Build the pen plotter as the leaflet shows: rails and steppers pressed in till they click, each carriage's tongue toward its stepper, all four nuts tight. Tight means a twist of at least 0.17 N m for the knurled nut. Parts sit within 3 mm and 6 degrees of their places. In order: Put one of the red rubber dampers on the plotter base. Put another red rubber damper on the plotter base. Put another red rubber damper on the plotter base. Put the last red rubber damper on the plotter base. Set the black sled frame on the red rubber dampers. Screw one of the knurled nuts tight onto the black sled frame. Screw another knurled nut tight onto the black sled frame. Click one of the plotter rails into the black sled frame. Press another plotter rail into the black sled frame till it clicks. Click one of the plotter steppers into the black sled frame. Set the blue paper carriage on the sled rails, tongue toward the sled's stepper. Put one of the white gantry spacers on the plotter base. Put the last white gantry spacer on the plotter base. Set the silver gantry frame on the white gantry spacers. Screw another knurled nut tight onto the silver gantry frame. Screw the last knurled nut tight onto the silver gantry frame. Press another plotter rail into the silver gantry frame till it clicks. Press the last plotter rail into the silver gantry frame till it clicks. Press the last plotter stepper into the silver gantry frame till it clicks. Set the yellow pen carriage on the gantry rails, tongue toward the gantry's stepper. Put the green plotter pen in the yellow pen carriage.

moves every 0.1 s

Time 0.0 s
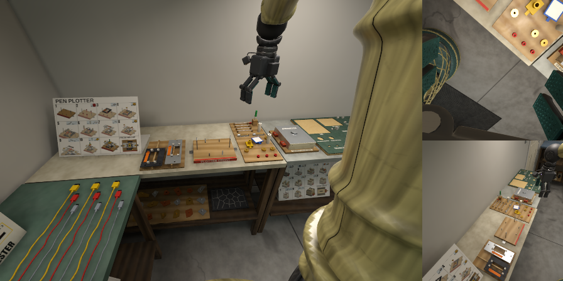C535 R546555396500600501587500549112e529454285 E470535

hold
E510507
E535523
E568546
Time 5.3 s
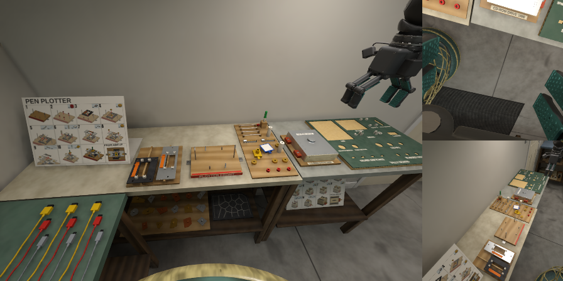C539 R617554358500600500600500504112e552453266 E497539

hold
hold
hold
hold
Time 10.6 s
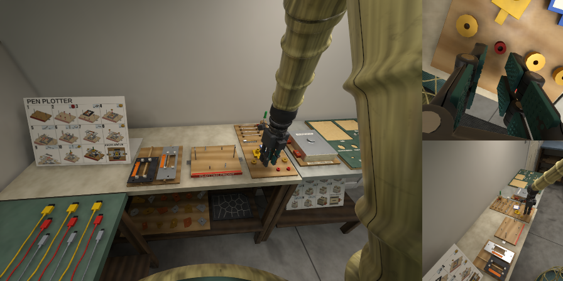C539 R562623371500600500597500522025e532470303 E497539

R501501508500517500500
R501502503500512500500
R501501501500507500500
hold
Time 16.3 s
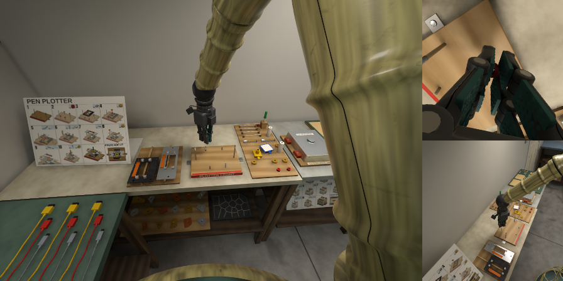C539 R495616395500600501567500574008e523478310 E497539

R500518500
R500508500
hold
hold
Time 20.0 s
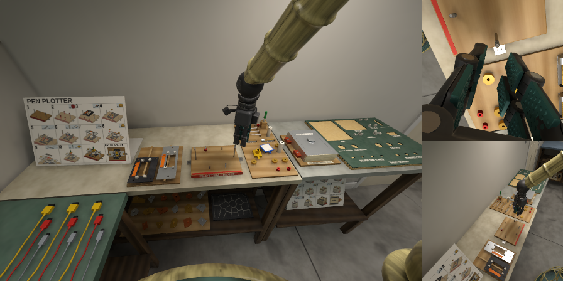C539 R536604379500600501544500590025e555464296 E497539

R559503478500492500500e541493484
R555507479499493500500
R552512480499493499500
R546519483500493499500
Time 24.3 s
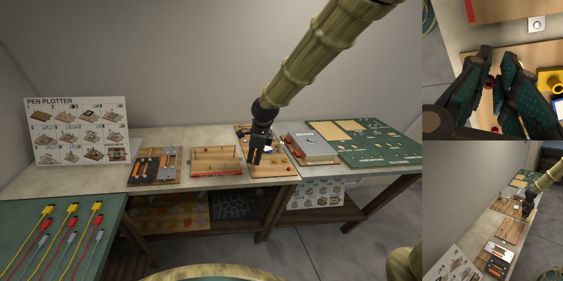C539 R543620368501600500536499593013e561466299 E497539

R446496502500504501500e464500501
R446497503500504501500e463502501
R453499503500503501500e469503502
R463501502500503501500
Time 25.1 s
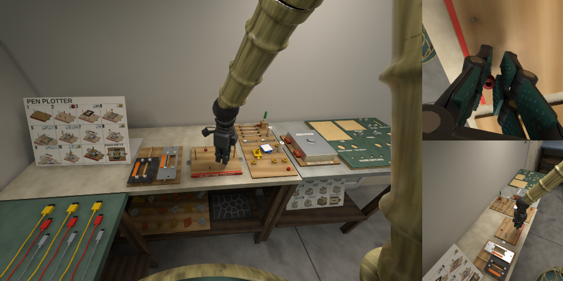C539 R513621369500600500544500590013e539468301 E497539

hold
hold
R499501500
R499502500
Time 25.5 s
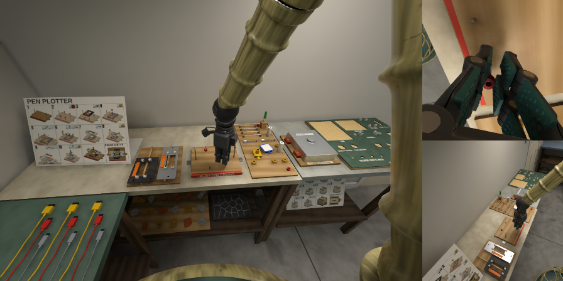C539 R513621369500600500544500590013e540468301 E497539

R499504500
R500505500
R500506500
R500505500
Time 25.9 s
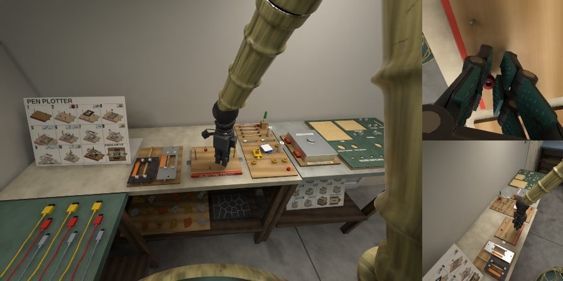C539 R513623369500600500544500590013e539469303 E497539

hold
hold
R500500500
hold
hold
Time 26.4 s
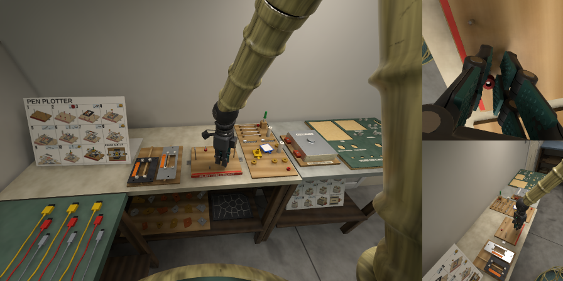C539 R513624370500600500544500590013e539469303 E497539

hold
R500506499
R500512499
R500513500
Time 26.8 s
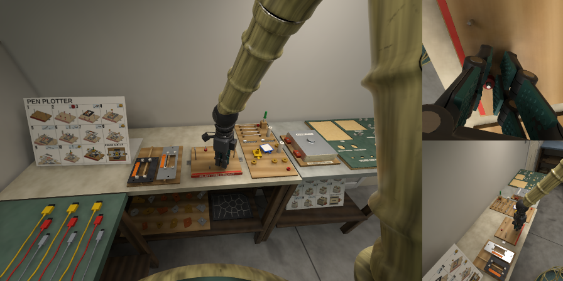C539 R513626369500600500544500590013e538470305 E497539

R500510500
hold
R500501500
hold
hold
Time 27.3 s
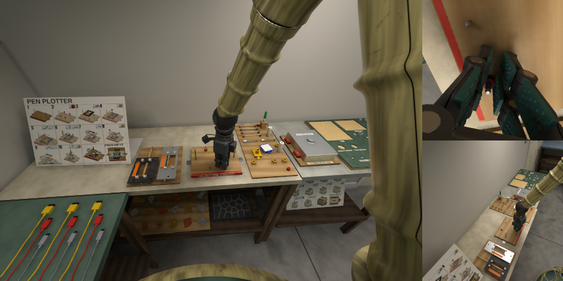C539 R513629369500600500544500590013e538472307 E497539

R499500500500500500515
R499500500500500500512
hold
hold
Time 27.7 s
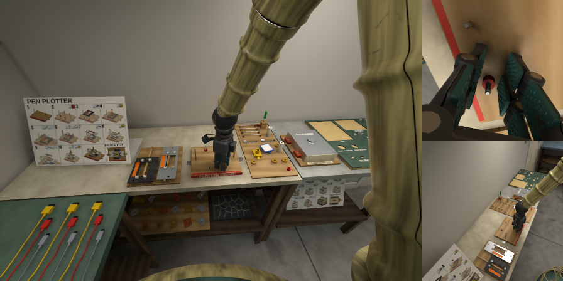C539 R513629369500600500544500590025e537472307 E497539

hold
hold
R500491500
R501482500
R507475499500497500500
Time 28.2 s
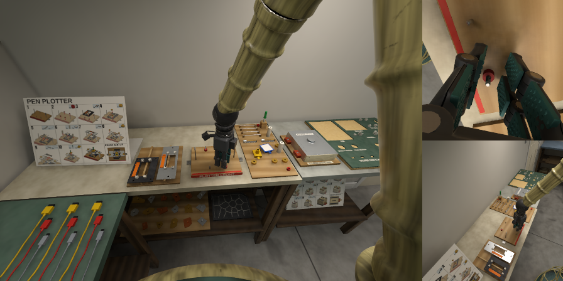C539 R513625369500600500544500590025e539470304 E497539

R516475499500492500500
R537482499500489500500
R556492497500487500500
R566498496500487500500
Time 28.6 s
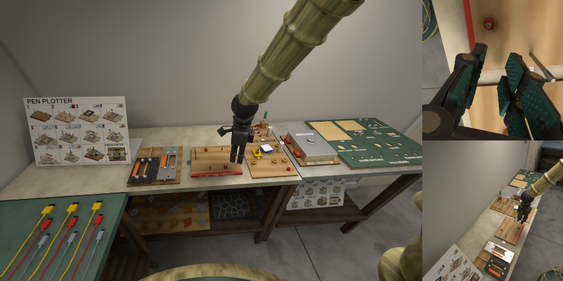C539 R532618368499600501527499596025e555466299 E497539

R565501497500488500500
R561503497500488499500
R558504497500488499500e541503495
R558505497500489499500e540505494
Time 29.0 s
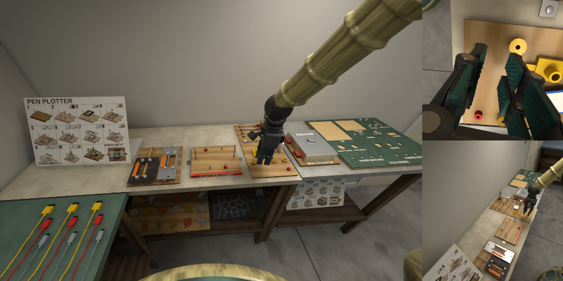C539 R558619367499600501509499600025e577466296 E497539

R558506497500490499500
R552508497500491499500
R544509498500491499500
R529509499500493499500
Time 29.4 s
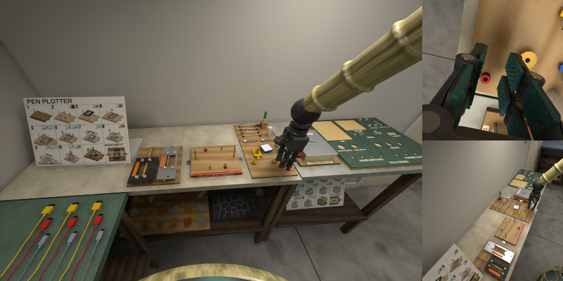C539 R579622366499600501496499600025e595470294 E497539

R515507499500496499500
R506504500
hold
R500500500500500499500
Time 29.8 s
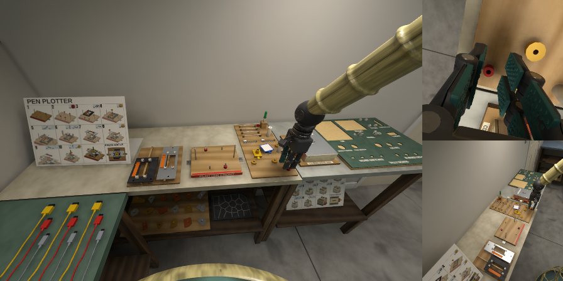C539 R582624366500600501493499600025e598471294 E497539

hold
R499501499
R499508499
R500514500
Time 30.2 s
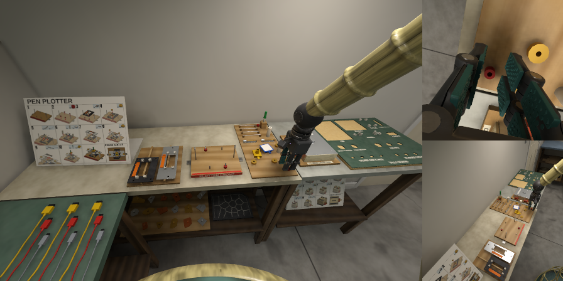C539 R582626366500600500493500600025e597472296 E497539

R500516501
R500513500
R499507499
hold
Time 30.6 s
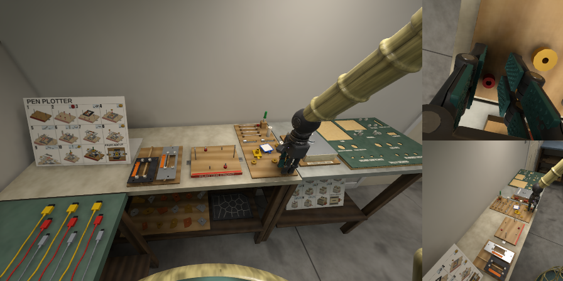C539 R582631366500600500493500600025e596474300 E497539

hold
R500500500
R500500500500500500475
hold
hold
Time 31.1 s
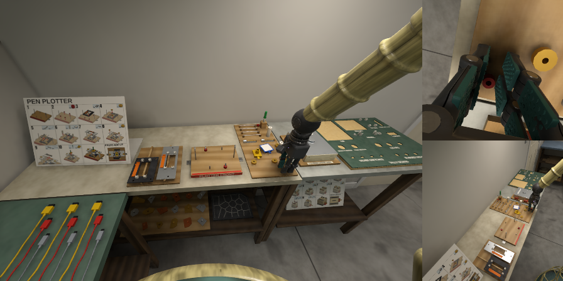C539 R582631366500600500493500600015e596474300 E497539

hold
hold
hold
R499491500
R498479501
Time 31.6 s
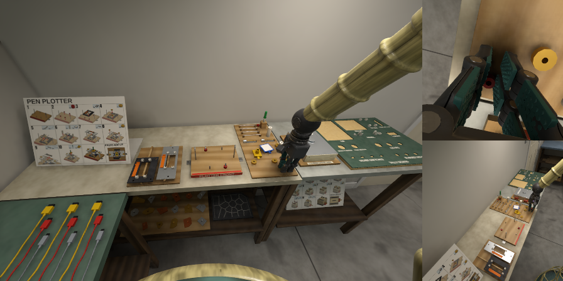C539 R581630365500600500493500600014e597473299 E497539

R491462504
R480451507
R464452514
R450461522
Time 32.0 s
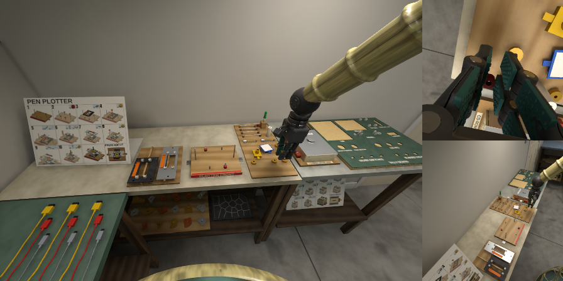C539 R573611369500600501493499600014e593467289 E497539

R441476526
R437487527
R435495527
R435500528
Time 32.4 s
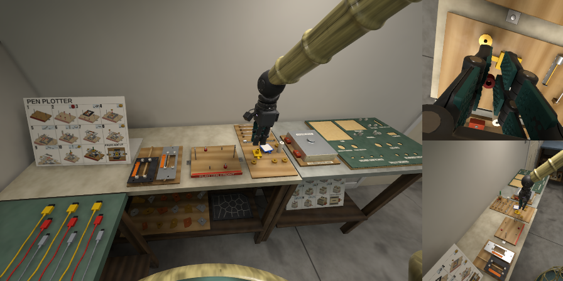C539 R547604381501600500493500600014e577466297 E497539

R437505527
R440510525e459513529
R446518522e461516529
R453524519e466519529
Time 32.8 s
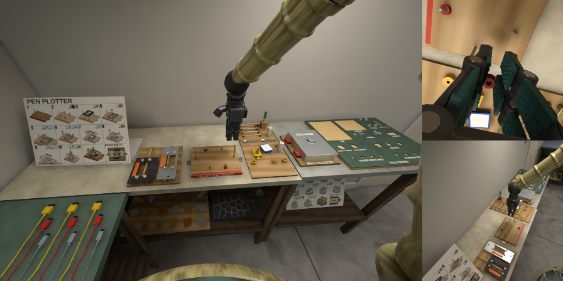C539 R522608391501600500493500600014e560472309 E497539

R465532515e473520528
R477535510e480520525
R489529505e488515518
R496519502
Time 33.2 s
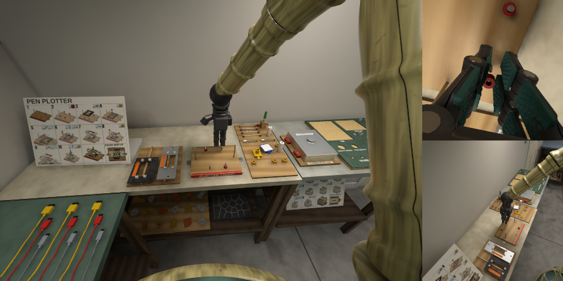C539 R511621396500600500493500600014e550480319 E497539

R499510500
hold
hold
hold
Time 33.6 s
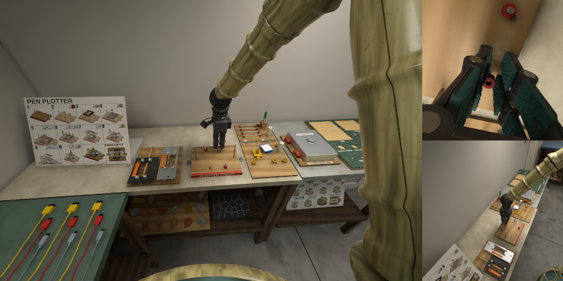C539 R511624396500600501493499600014e550481321 E497539

R500503499
R500506499
R500507500
R500506500
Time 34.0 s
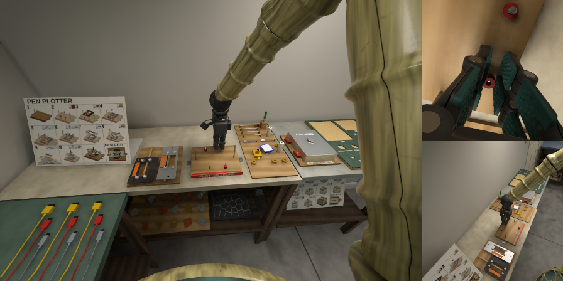C539 R511626396500600500493500600014e549482322 E497539

R499504500
hold
hold
hold
R500502500
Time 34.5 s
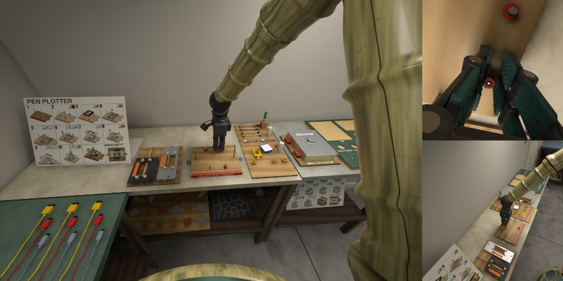C539 R510627396500600500493500600014e549482322 E497539

R500505500
R500506500
R500505500
R500503500
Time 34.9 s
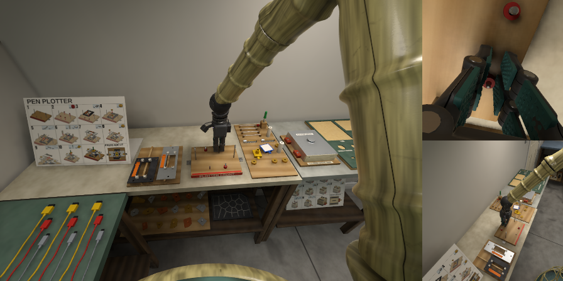C539 R511629396500600500493500600014e548483323 E497539

hold
hold
R500501500500500500514
R500501500500500500511
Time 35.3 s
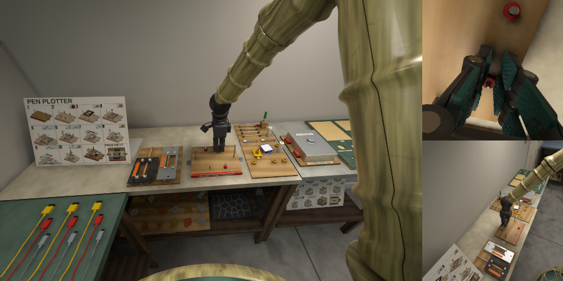C539 R511629396500600500493500600019e548483324 E497539

hold
hold
hold
hold
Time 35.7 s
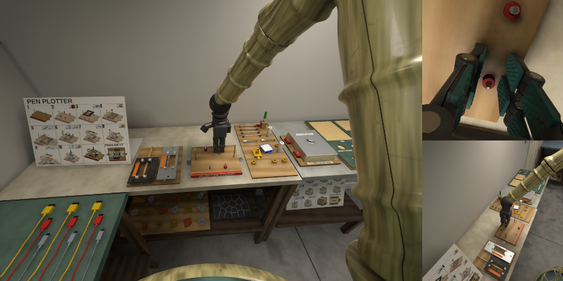C539 R511629396500600500493500600025e548484324 E497539

R500492499
R502483501
R513477512
R525478526500499499500
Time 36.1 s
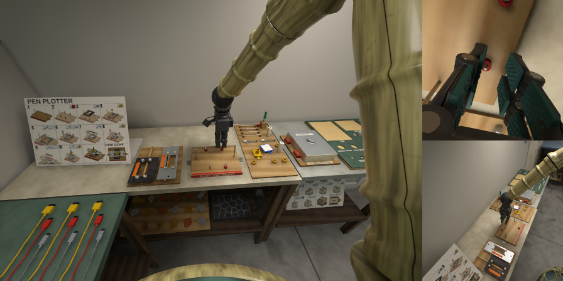C539 R515622400500600501493499600025e551481322 E497539

R538484538
R545490545500500499500
R549494547
R549495548500500499500
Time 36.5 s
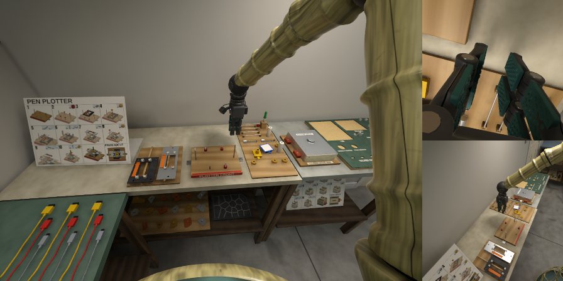C539 R534617419501600500493500600025e563487327 E497539

R549497548
R548498547501500498500
R545499545
R542500543
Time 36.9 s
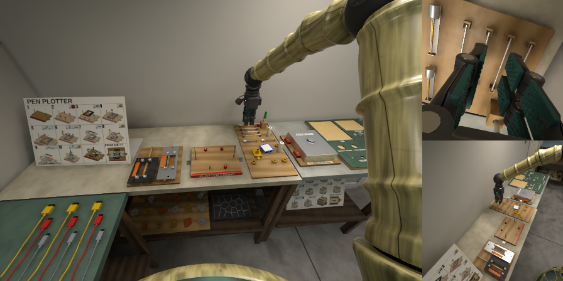C539 R555616439503600500493500600025e574498336 E497539

R537502537
R531504531501500499500
R520505521
R511506512
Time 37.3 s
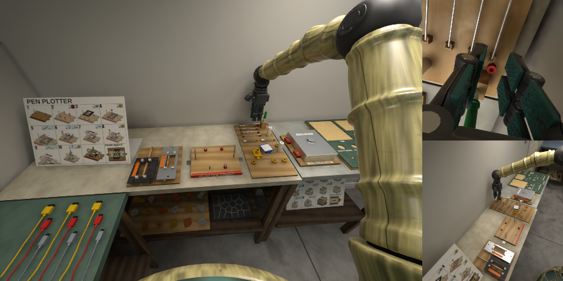C539 R566618450503600500493500600025e579508342 E497539

hold
hold
hold
R499499500
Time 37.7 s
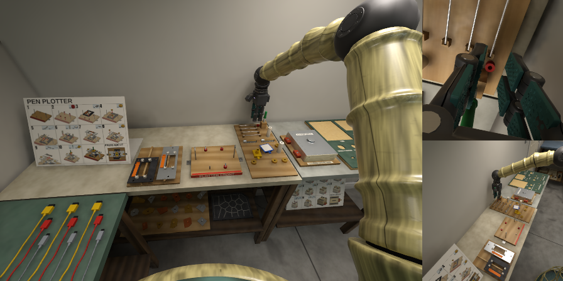C539 R567619451504600501492499600025e579509343 E497539

R500501500
R500505500
R499509499
R499515499
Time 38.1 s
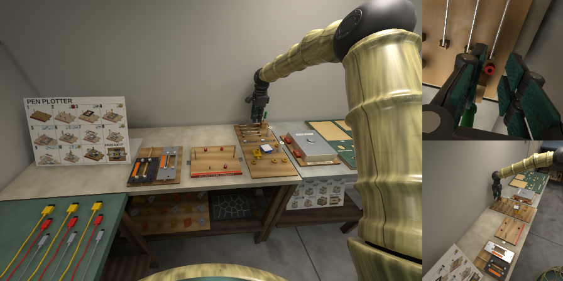C539 R567622451504600501492499600025e579510344 E497539

R499520499
R500520499
R500516499
R500510499
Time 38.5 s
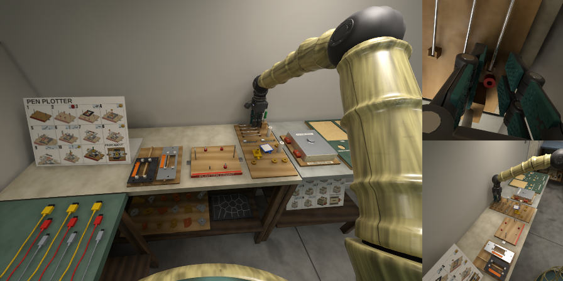C539 R567630451504600501492499600025e579514346 E497539

R500506498
R500503498
hold
hold
hold
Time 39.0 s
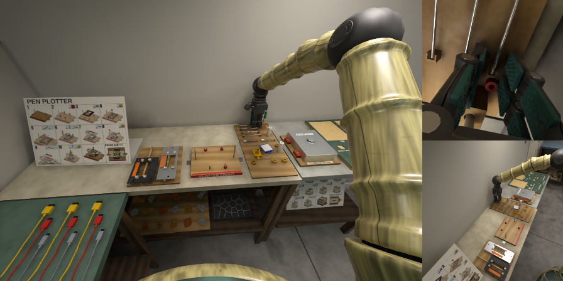C539 R567631450504600501492499600025e579514346 E497539

R499499500500501500475
hold
hold
hold
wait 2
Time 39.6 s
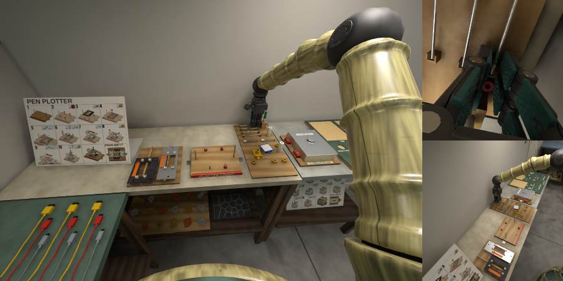C539 R567631450504600501493499600014e579514346 E497539

R499491500
R496483497
R485479483
R472480467
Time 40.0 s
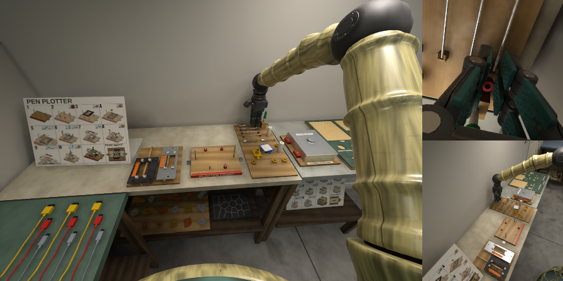C539 R564625447503600501493499600014e578509343 E497539

R462485455
R456490449
R456496448
R455498447
